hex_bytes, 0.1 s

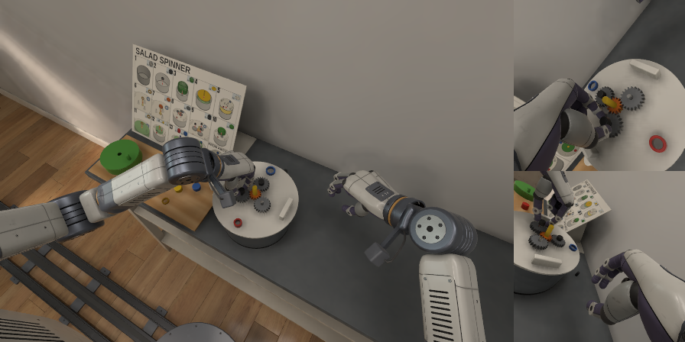R 178 556 289, -18 94 30, -48 -35 81, 27, tips 15 26 124, 24 68 126, 6 68 125, -9 40 66, -21 39 60. L -53 597 346, -1 100 0, -76 -1 -65, 3, tips 16 -33 125, 16 -58 126, 7 -45 63, -10 -43 56, -22 -42 51. Base. Camera 753, -2 83 55, 100 2 0

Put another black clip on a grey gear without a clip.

800800800800800800B9E8008008008008008008008008008008008008008008008007FF819800800800FFF800800800800800800800800800800800800800800800800800800
